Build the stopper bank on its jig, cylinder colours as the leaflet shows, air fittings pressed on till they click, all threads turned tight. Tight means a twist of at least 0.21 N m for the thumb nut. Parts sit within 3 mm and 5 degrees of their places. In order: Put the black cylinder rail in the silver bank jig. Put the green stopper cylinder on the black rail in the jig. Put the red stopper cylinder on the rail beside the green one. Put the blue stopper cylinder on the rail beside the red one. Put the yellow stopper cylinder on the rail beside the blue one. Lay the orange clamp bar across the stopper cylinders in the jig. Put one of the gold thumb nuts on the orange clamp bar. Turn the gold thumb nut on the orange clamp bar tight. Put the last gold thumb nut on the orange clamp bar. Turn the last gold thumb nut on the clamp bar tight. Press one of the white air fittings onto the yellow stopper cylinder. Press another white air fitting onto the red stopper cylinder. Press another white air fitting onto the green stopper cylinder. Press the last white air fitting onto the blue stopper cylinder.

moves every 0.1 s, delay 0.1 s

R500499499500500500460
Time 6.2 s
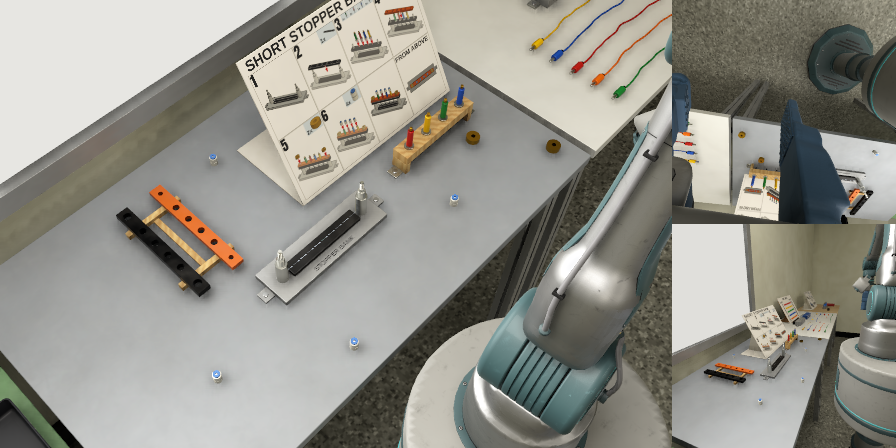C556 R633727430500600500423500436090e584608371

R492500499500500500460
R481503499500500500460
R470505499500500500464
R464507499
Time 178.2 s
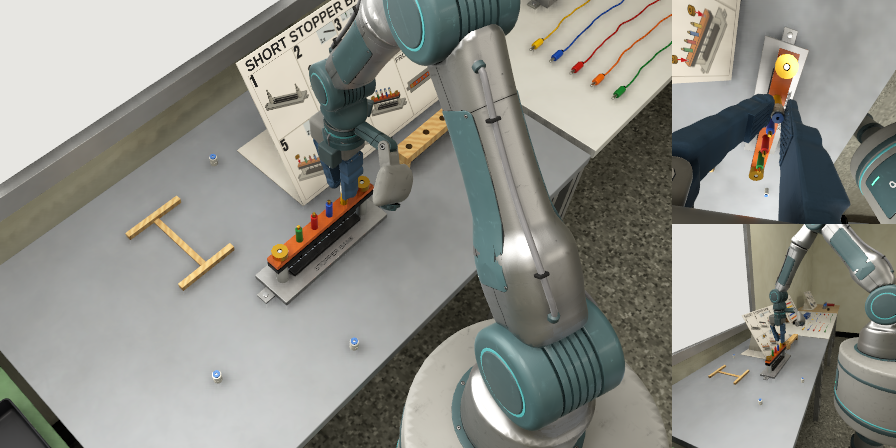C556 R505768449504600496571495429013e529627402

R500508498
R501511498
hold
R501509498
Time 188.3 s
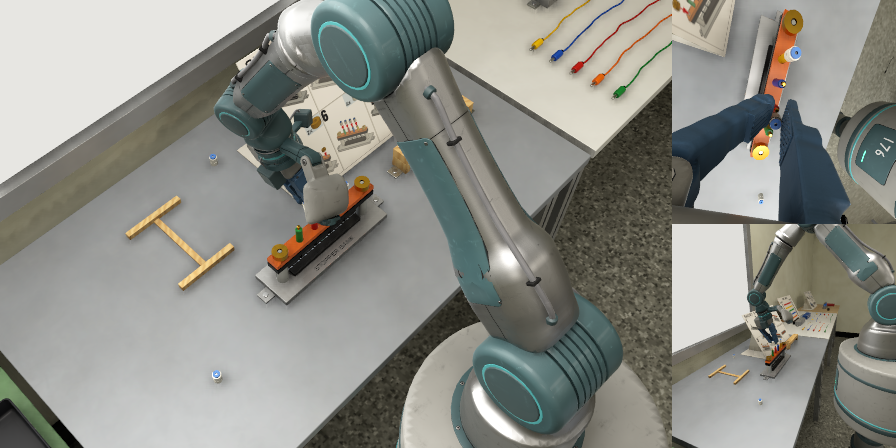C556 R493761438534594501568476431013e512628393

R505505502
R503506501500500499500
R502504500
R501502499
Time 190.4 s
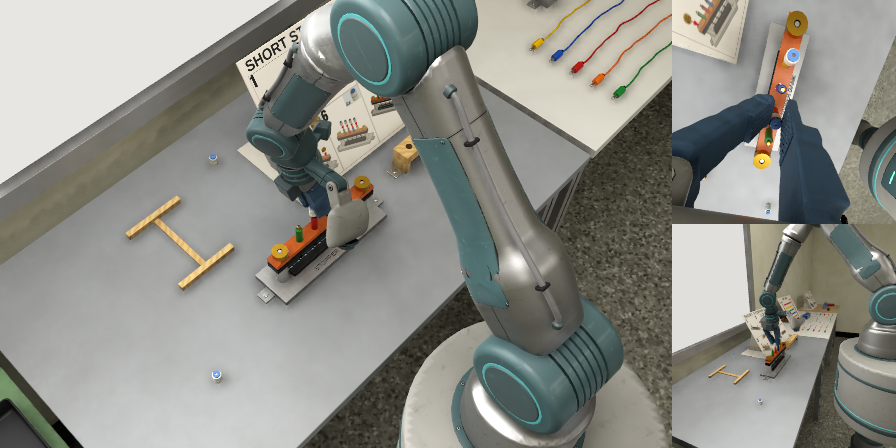C556 R495765438521597513570494429013e517624390

R499496501489500489500
R500497500492500491500
R501499499496500495500
R501500499
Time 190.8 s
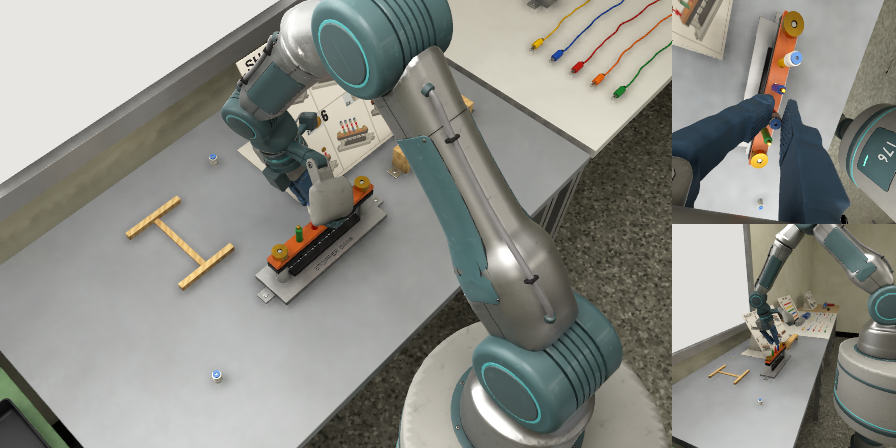C556 R494764439535594500568475431013e512630394

R502500498
R502500498
R502500498501500501500
R502500498502500502500
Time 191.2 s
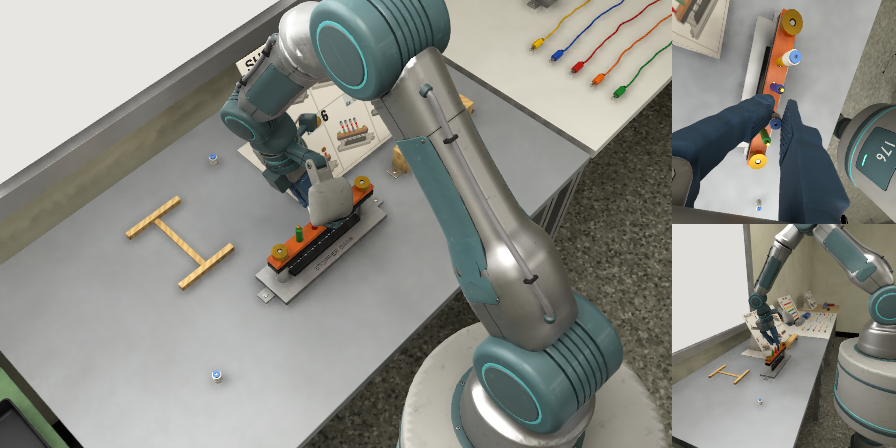C556 R495764439535594500568475431013e512630395

R502499498505500505500
R501500498507500508500
R501500499508500509500
R501500500507500508500
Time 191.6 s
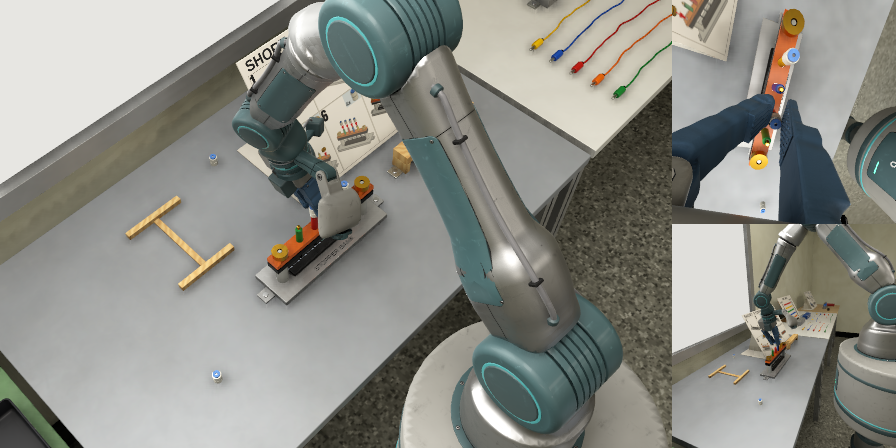C556 R495765438527596508569486429013e514627392

R501499500504500505500
R500500500502500502500
R500500499501500501500
R500499499
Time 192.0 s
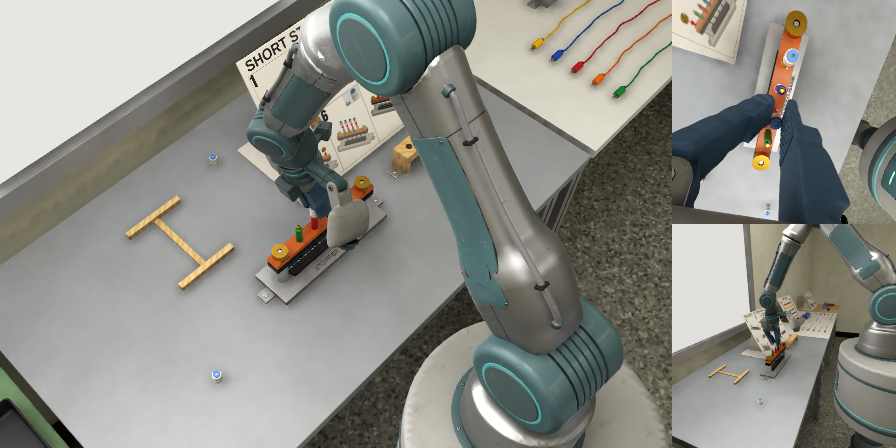C556 R495765439521597513570495429013e517624390

hold
hold
R500502499
R500504499
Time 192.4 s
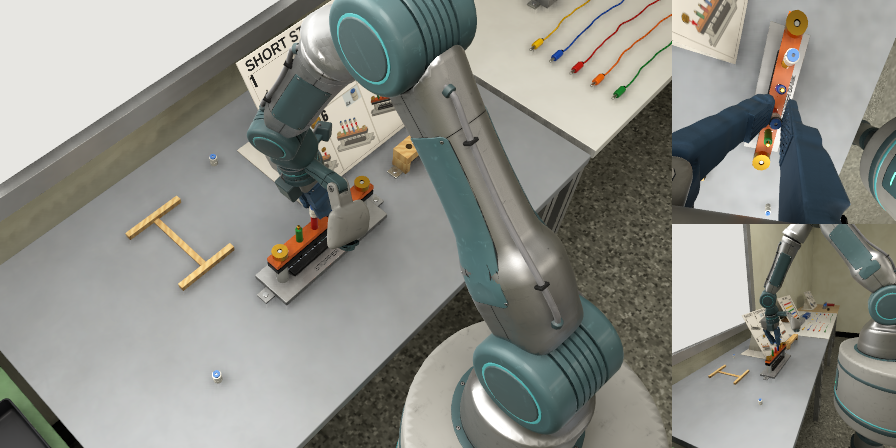C556 R495765439520597514570495429013e517624390

R500505499
R501506499
R501508499
R501511499
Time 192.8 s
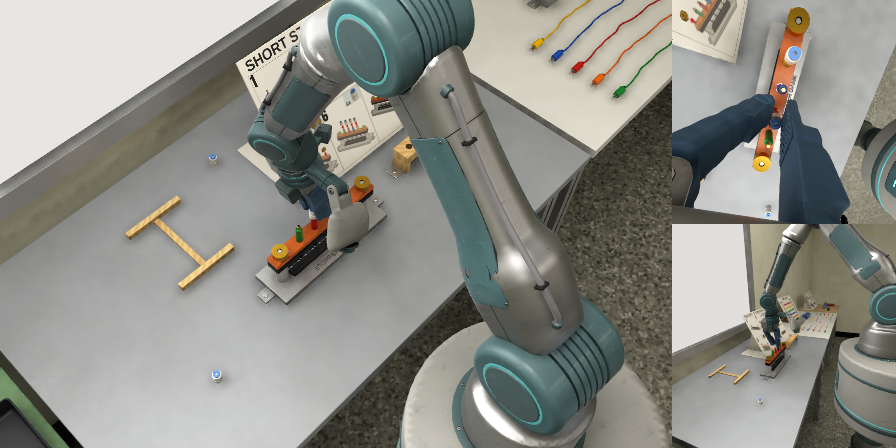C556 R495766438520597514570496429013e516625391

hold
hold
R502505499
R502501499
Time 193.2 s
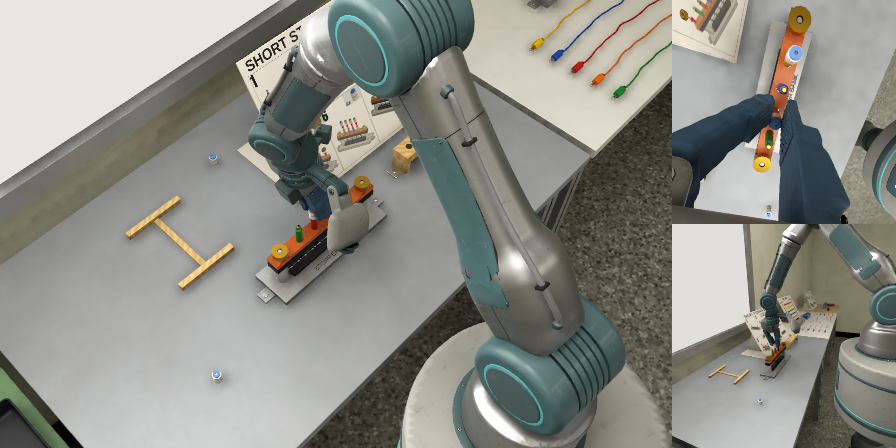C556 R495767439520597514570496429013e516625391

R502498499
R502496499
R502495499
R501495499
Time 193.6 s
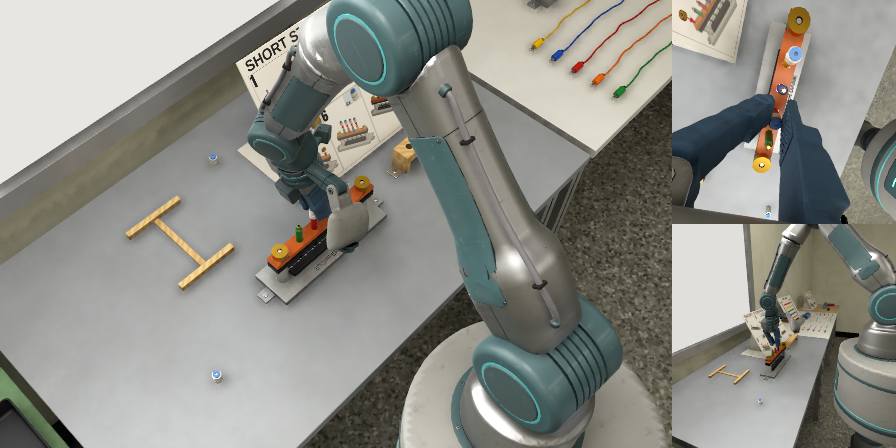C556 R495767439520597514570495429013e516625391

hold
hold
R501495499500500500513
hold
hold
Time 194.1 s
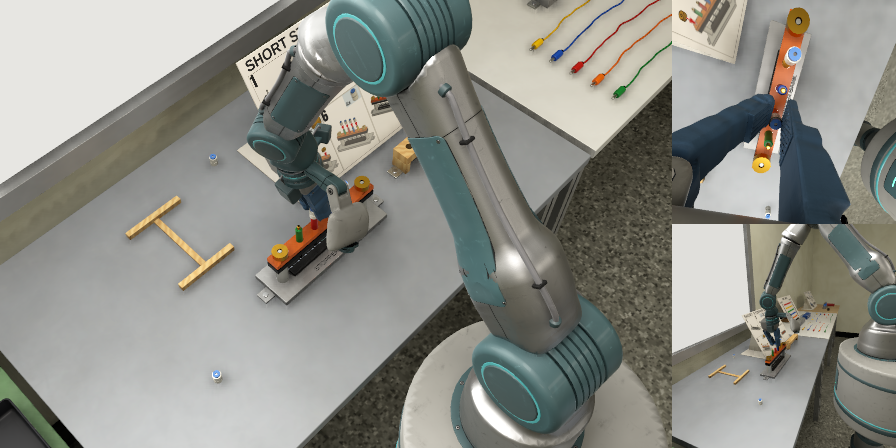C556 R495767439521597514570495429015e516625391

hold
hold
R500500499
hold
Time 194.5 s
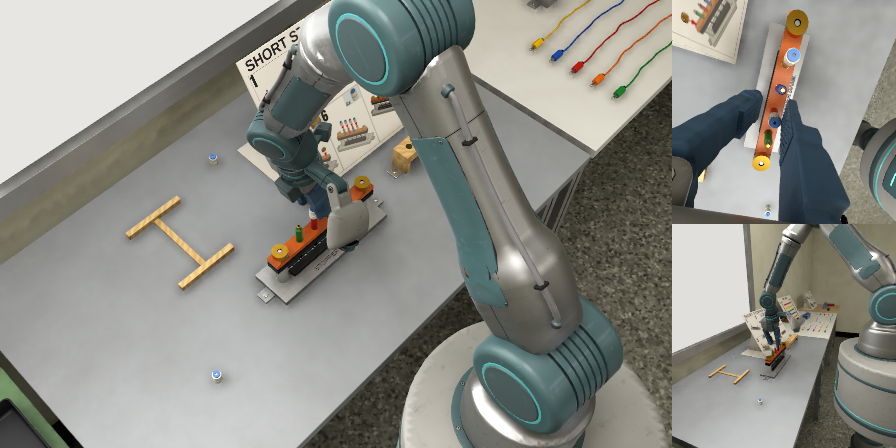C556 R495766439521597514570495429026e516625391

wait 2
R502494499
R502487498500500500503
R500478497500500500503
R496473498500500500503
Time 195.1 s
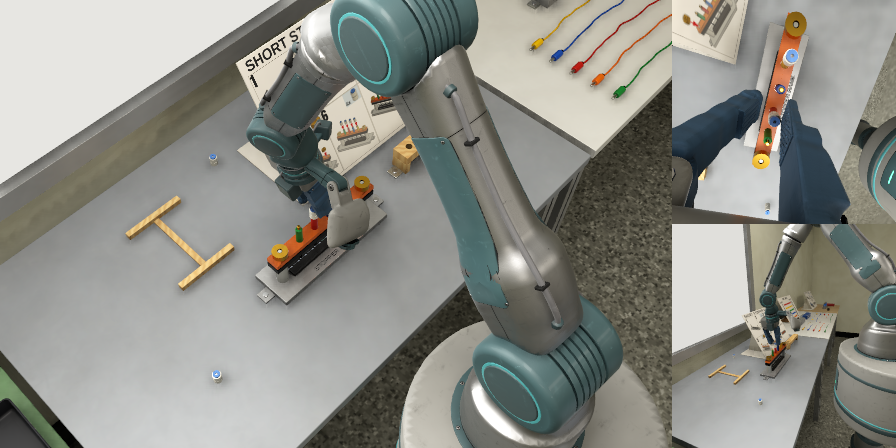C556 R495763438521597514570495429026e518623389

R482477506500500499500
R467487515499501498500
R457497522
R455502526499501499500
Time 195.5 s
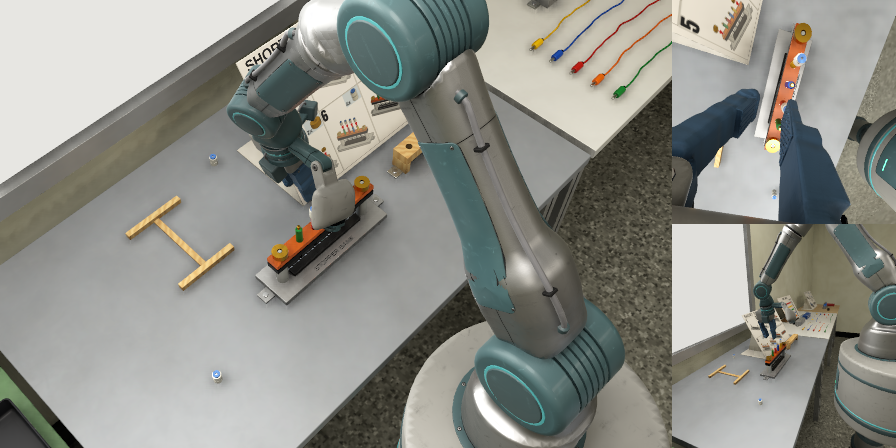C556 R488755441522597513569494428029e517622387

R456503527499501499500
R457503527499500500500
R457503528499500501500
R459503531499500502500
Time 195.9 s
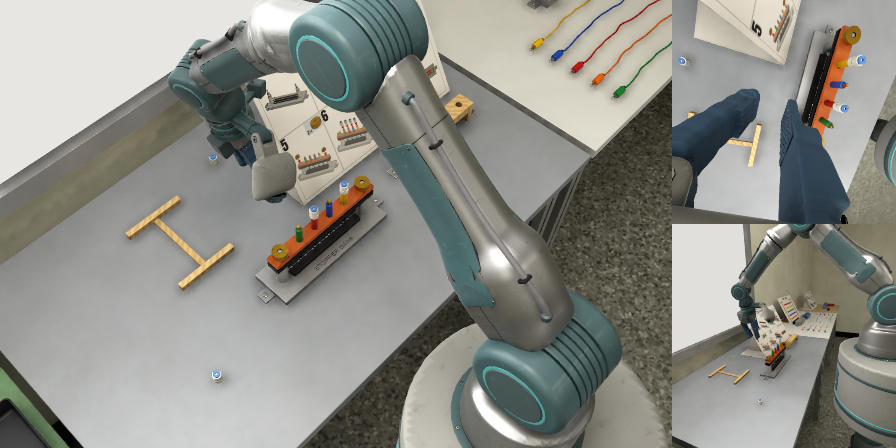C556 R468756453524597510568490428029e506635395

R462503534499500502500
R466504537499500503500
R471512540500499504500
R478522541500499505500
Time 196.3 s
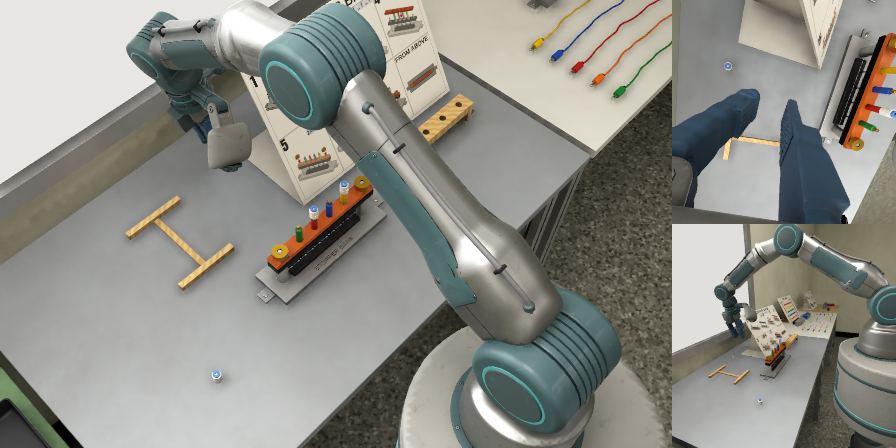C556 R451758467522597507568490428029e497651403

R486534536501499505500
R492542531502499506500
R496544524502498506500
R499540518503498506500
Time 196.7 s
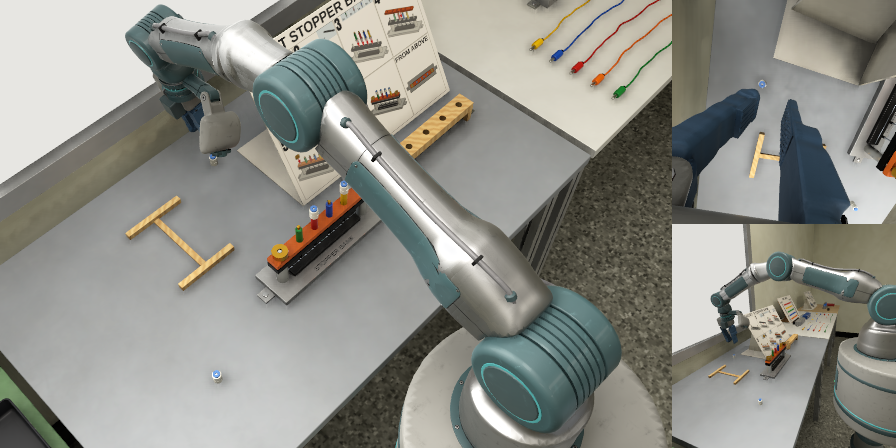C556 R443771483516598507570494429029e494673413

R501531511503499505500
R502520506
R501509502
hold
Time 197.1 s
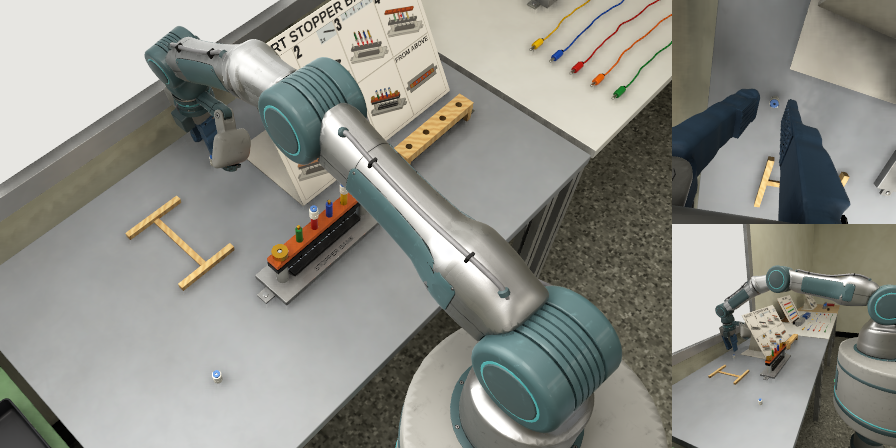C556 R443785489510599509571499430029e494683417

hold
hold
hold
hold
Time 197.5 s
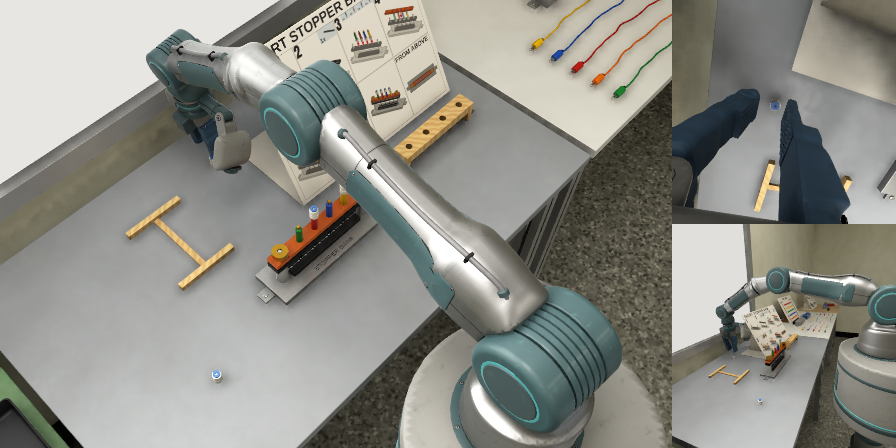C556 R443786489510599510571500430029e494683417

R502498499
hold
hold
hold
R501505498
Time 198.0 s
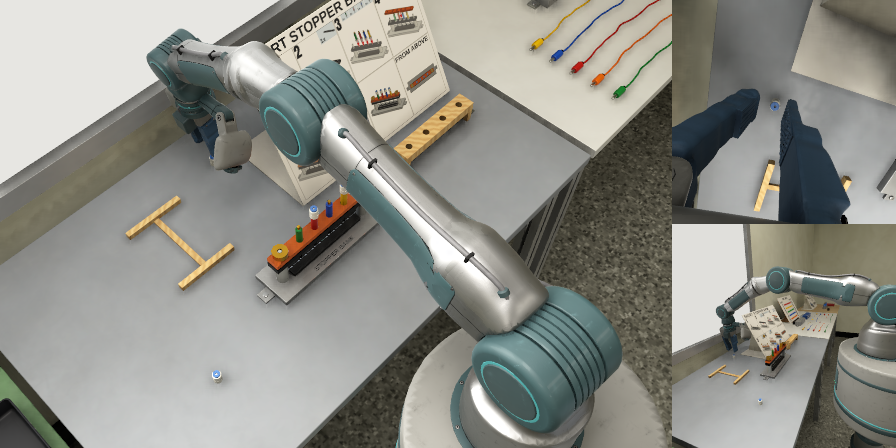C556 R443785489510599510571500430029e494683417

R500511498
R501517499
R502518501
R503516501
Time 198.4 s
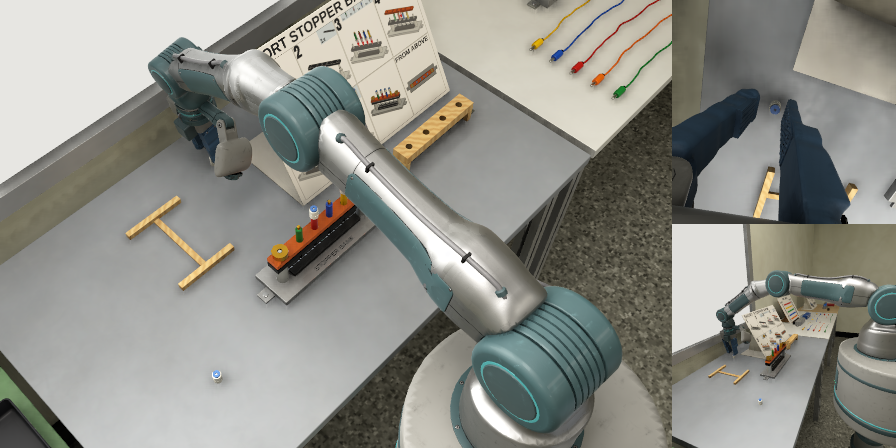C556 R443791489510599510571500430029e494686417

R502511501
R501507501
R500503501
R500501500
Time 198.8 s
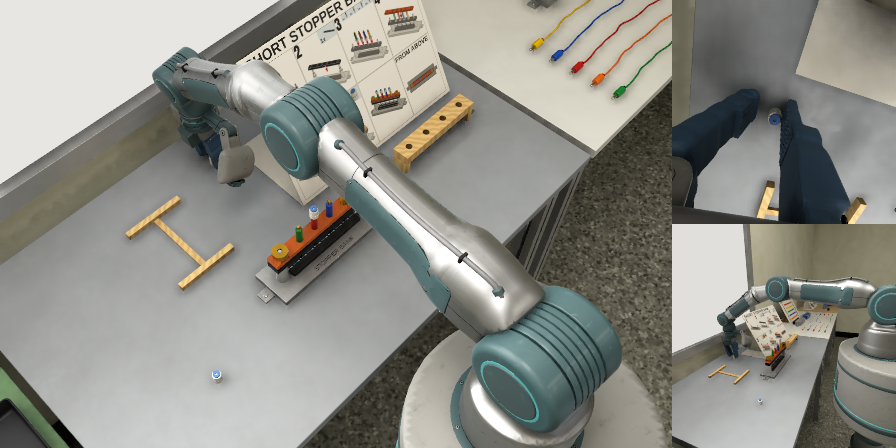C556 R443796490510599510571500430029e493692418

hold
hold
R501499499500500501471
hold
hold
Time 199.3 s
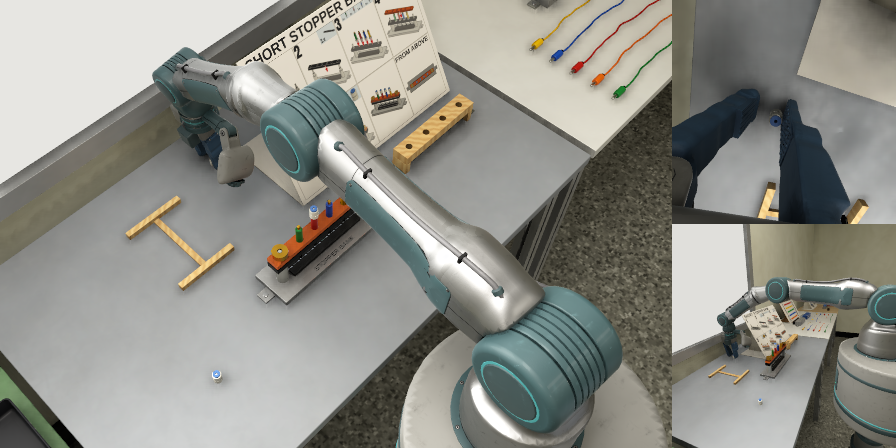C556 R443796490510599510571500430029e494693418

hold
hold
hold
hold
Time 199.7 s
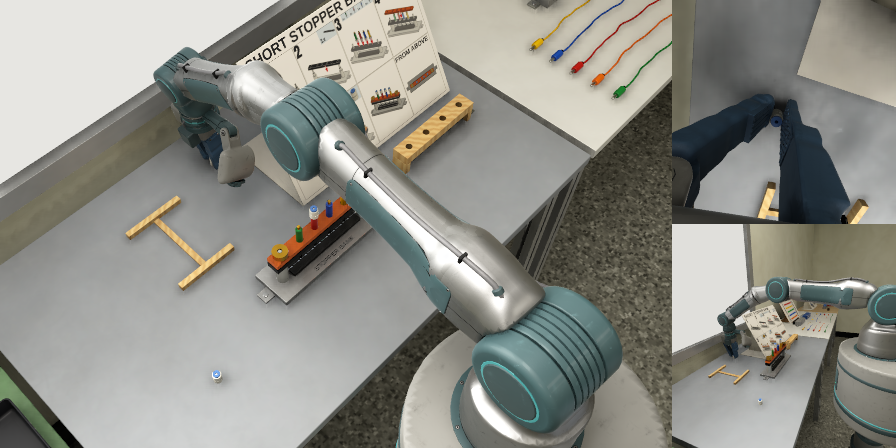C556 R443796490509599510571500430013e494693418

hold
R501493498
R501485496500500499500
R501475493499500498500
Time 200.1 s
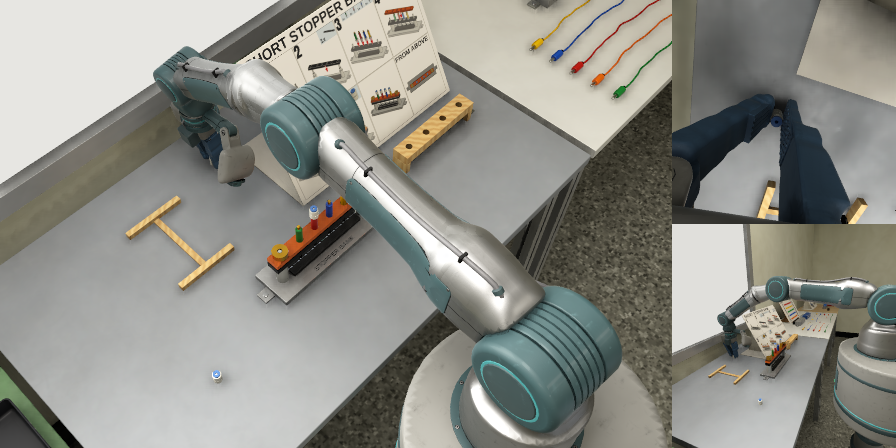C556 R443795490509599510571500430013e494692418

R502469490497500497500
R502460486495500496500
R502454482494500495500
R502450477494501495500
